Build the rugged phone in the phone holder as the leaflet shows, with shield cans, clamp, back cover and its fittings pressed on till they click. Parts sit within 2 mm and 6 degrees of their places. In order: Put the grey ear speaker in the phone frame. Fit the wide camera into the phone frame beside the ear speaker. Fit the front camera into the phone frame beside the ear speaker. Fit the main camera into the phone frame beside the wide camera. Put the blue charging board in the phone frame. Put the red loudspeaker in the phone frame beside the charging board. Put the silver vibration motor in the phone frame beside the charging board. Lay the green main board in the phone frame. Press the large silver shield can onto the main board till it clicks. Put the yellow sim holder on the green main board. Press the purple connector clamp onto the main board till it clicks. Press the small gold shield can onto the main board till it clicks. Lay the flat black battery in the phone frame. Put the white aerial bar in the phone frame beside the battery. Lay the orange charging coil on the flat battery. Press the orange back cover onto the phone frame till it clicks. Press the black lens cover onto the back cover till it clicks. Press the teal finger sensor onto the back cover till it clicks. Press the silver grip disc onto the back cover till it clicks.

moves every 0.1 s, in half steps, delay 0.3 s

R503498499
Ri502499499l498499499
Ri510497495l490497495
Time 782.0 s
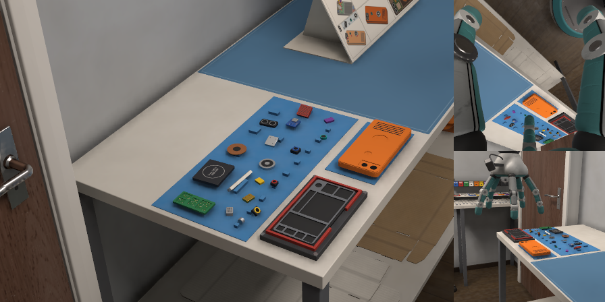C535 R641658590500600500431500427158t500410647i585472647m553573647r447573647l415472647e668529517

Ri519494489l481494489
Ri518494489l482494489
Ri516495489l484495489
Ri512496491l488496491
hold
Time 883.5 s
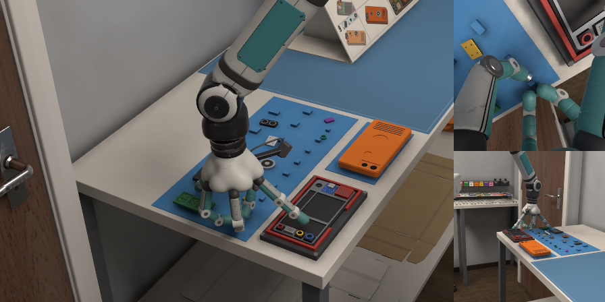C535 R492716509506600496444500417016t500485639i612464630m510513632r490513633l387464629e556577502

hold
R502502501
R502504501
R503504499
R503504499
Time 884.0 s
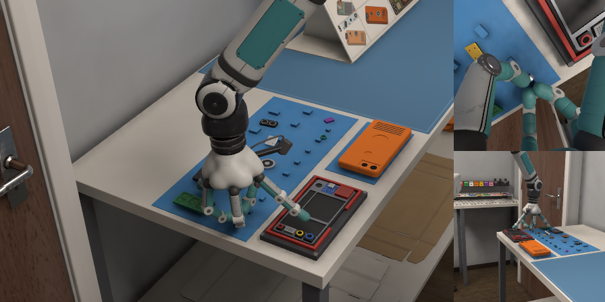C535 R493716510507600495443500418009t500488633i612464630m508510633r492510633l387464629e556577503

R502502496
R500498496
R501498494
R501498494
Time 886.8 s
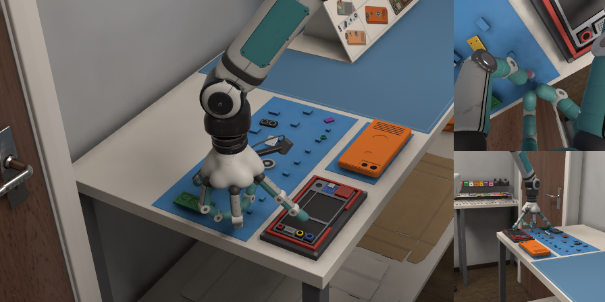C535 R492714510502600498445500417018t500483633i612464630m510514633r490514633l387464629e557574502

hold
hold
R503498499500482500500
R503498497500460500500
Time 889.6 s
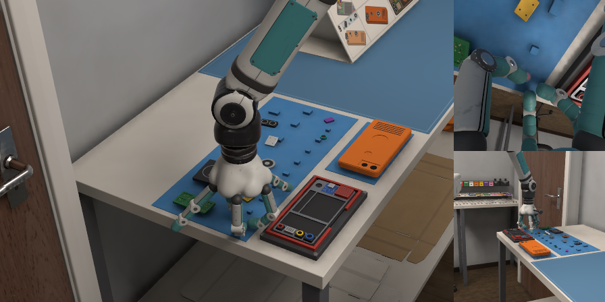C535 R494717507500600500546500411018t500482633i612464630m510514633r490514633l387464629e557574500

R503488499
R499486506
R495486511
R496490509
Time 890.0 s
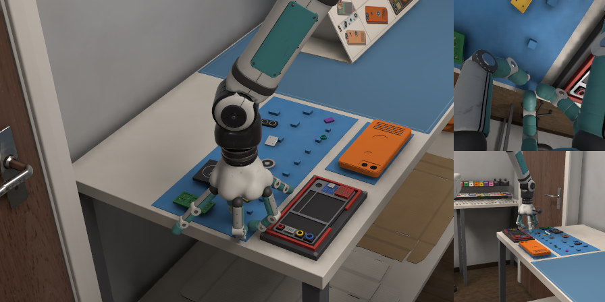C535 R495717506500600500546500411017t500483633i612464630m510513632r490514633l387464629e557574499

hold
hold
R503506503
R504516506498502499500
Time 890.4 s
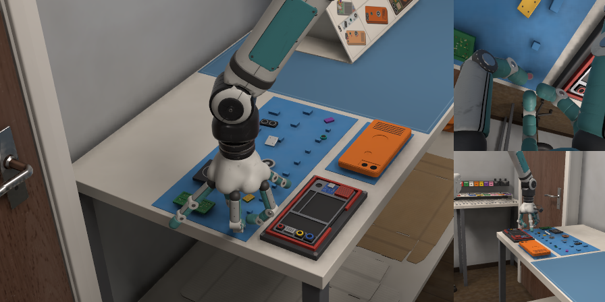C535 R494714507500600500546500411017t500483633i612464630m510513632r490514633l387464629e558573500

R504518506
R501514503500500500500
R503506499
hold
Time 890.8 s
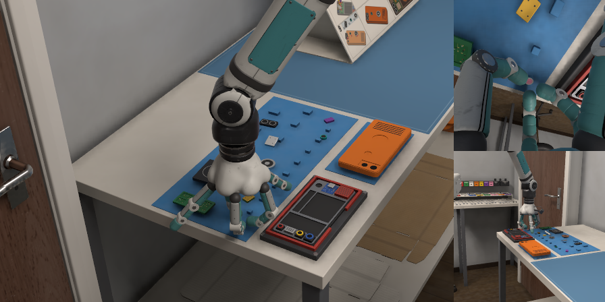C535 R494717508501600499545499411017t500483633i612464630m510513632r490514633l387464629e557574500

hold
R502498501
Rt500502500i501500499m499499500r501498500
Rt500505500m497496500r503496500
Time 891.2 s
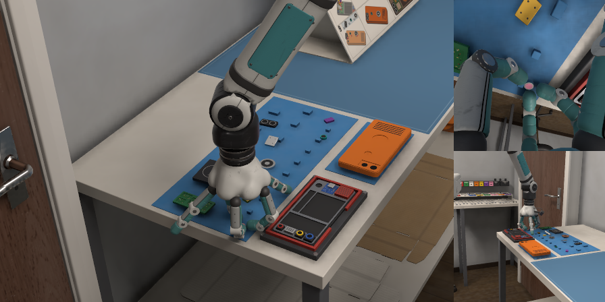C535 R494719508501600499545499411017t500483633i612464630m510513632r490514633l387464629e557576501

Rt500505500r503496500
Rt500505500m497496500r503496500
Rt500505500m497496500r503496500
Rt500505500m499500500r500499500
Rt500501498m499499498r501499498l501500501
Ri500500499m499499498l503501503
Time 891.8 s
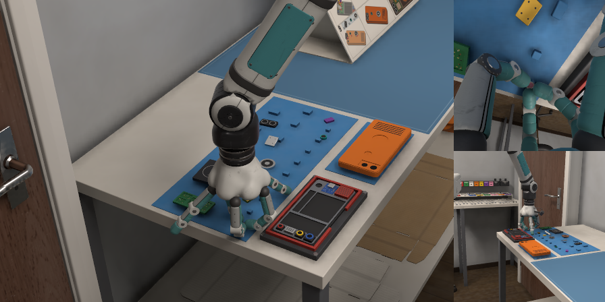C535 R494719508501600499545499411008t500488633i611464631m507510633r493510633l387464629e557576501

Rl504501504
R502492501i500499500
R504482502500502500500i502499499m499500500l501500501
R516470509500510500500
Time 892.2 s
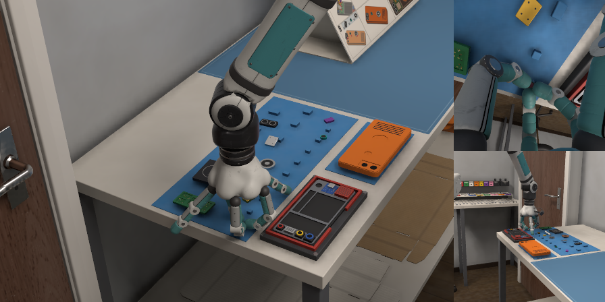C535 R494719508501600499545499411007t500489633i610464632m507510633r493510633l388464630e557576501

R533464519500520500500i501500499
R557466535500536500500i498501501
R575474547500548500500t500502501i504499497m498498500r502498500l497499497
R586484557500556500500t500504501m497496500r503496500
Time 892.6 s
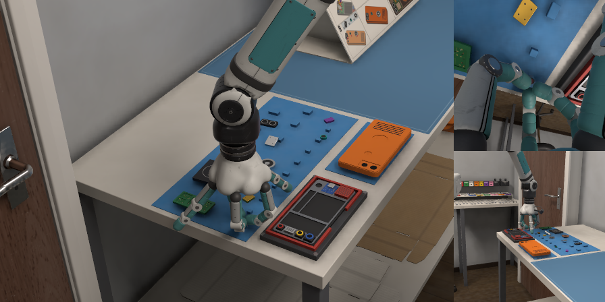C535 R495715509501600499542499409006t500490632i609464633m507509632r493509632l391464632e558573501

R593492560501562498500t500504501m497496500l497499497
R591498557501560498500t500504500m496495501r504496501
R582504551501554498500t500501499m498499498r503499498
R551506532501534498500t500502498i498501502m497498497r503499497l499500499
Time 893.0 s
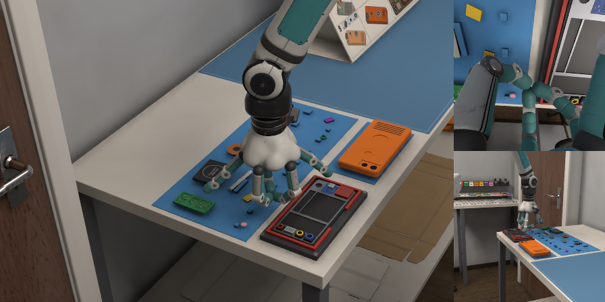C535 R510710518500600499509499400003t500492632i611464630m507508633r493508633l390464632e565562507

R519502511t500503498i497501503r503498497l500500499
R503498499500500500500l501500500
R501498498t500502499
R502498501
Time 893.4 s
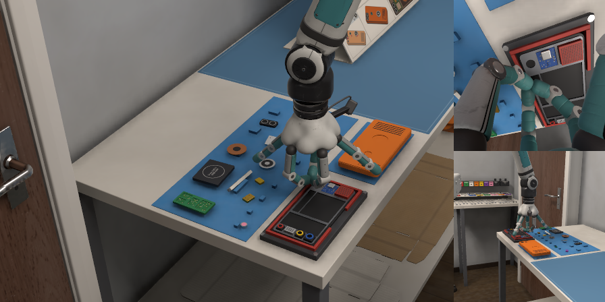C535 R526711529501600499471499404000t500494633i613463629m507506634r493506634l390464632e570558514

R503498499l498499498
R493494492500492500500t500500499m498500498r502500498l495499496
R477490483500482500500t500495500i502499498m500503499r500503499l494498495
R457490469500468500500t500492500i503499497m502505499r498505499l493498494
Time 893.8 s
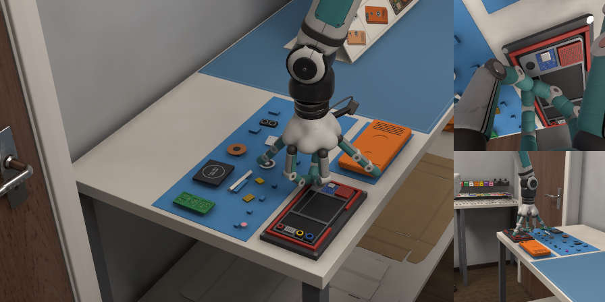C535 R526711529501600499471499404000t500494633i610464632m507506634r493506634l395465636e570558514

R438494457500456500500r498505499
R426498451501448503500t500496500
R421502447501444503500
R425506448499446502500m500501500l499500499
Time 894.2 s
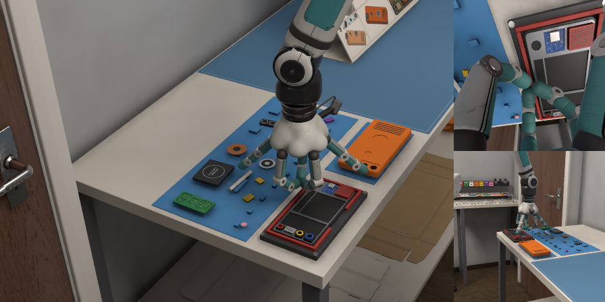C535 R519709524501600499489499401007t500488633i611464631m508509633r492509633l389464631e569559511

R431510453499450502500
R448516465499462502500
R467520476500474500500
R486514487
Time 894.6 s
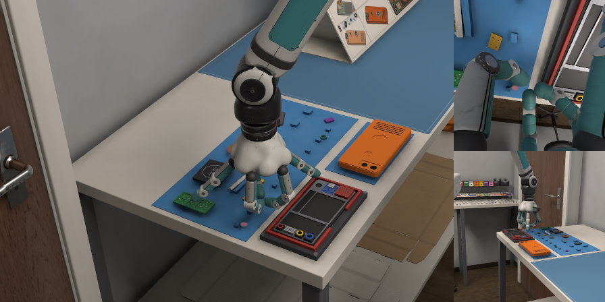C535 R501711512501600500530500404012t500486633i611464631m508511633r491511632l388464630e562565503

R498502495499496502500l498499498
R502496501
hold
hold
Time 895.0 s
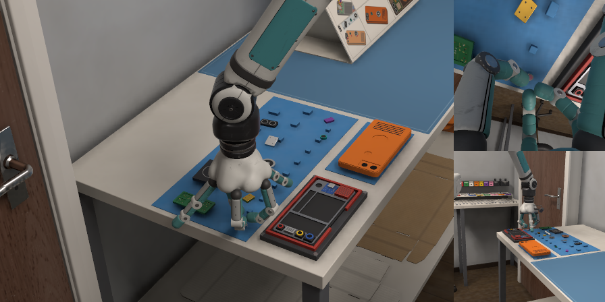C535 R494715508501600500545500411012t500486633i611464631m508511633r491511632l389464631e558573500

R502506501500502500500
R503514499
R504518500
R504516500
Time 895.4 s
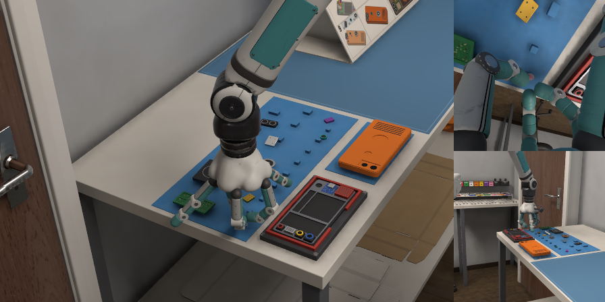C535 R494715508500600500545500411012t500486633i611464631m508511633r491511632l387463629e558572500

R502508501
hold
hold
Rt500502500m499499500r501499500
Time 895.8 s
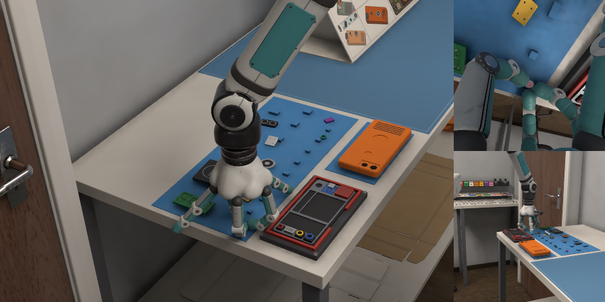C535 R494719508501600500545499411012t500486633i611464631m508511633r491511632l387463629e557575500

Rt500505500m497496500r503497500
Rt500505500
Rt500505500m497496500r503496500
Rt500501499m499499499r501500500
Rt500501498i500500499m499499498r501500498l502501502
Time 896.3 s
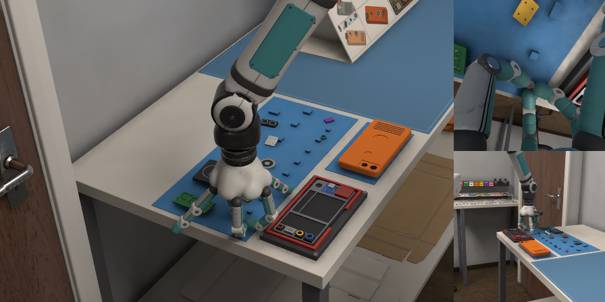C535 R494719508501600500545500411007t500489633i611464631m507510633r492510633l387463629e557575500

hold
R503492499i499500500l503501502
R503484499l502501502
R502476501l503501502
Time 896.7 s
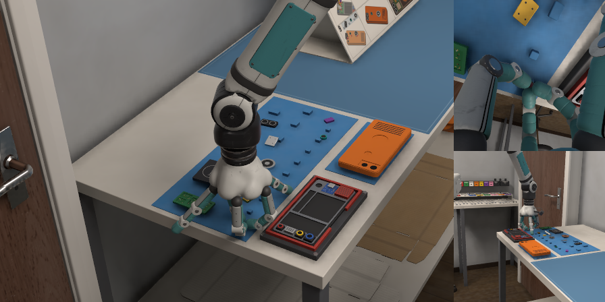C535 R494718508501600500545500411006t500490633i610464632m507509633r493510633l388463630e557575500

R504472502l503501502
R504480502r501499500
Rl501500501
hold
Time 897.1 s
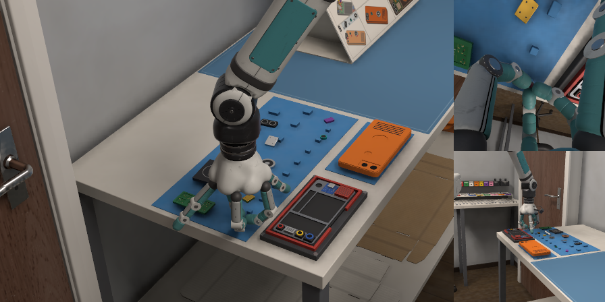C535 R494715508500600500545500411007t500490632i605465636m507509633r493510632l391465633e558573500

hold
R516490507500510500500
R535484520500522500500
R556486536500536500500
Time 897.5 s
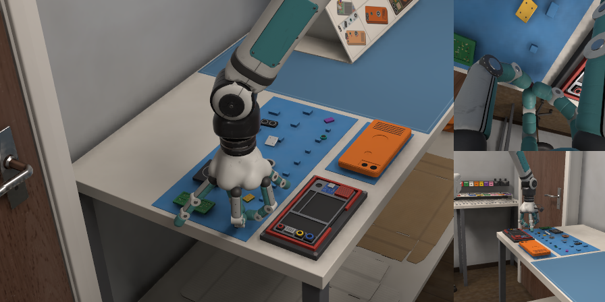C535 R494714508500600500545500411007t500490632i605465636m507509633r493510633l393465634e558572500

R573490547500548500500
R587492555500558500500
R592496559498562499500
R588500558499558497500
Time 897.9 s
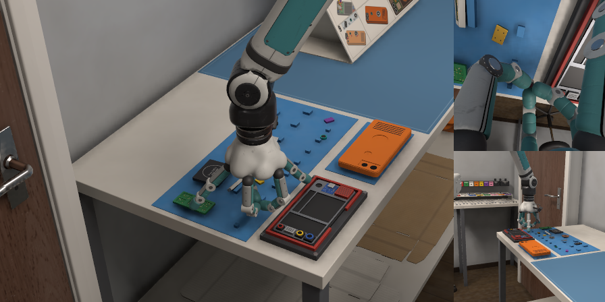C535 R503711514501600500525499403007t500490632i605465636m507509633r493510633l393465634e561567503

R580502552501552498500
R561504539501540498500
R542508524500526500500
R521504512500514500500
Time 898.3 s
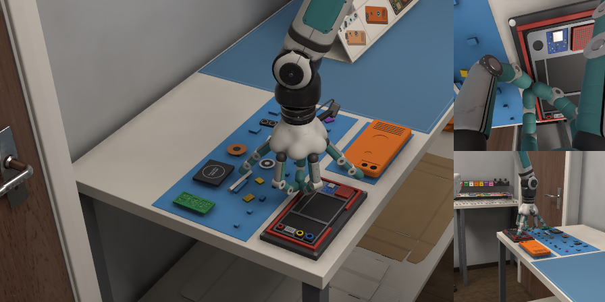C535 R522711526501600499481499402007t500490632i605465636m507509633r493510633l393465634e568560511

R507500503
hold
hold
R504504500
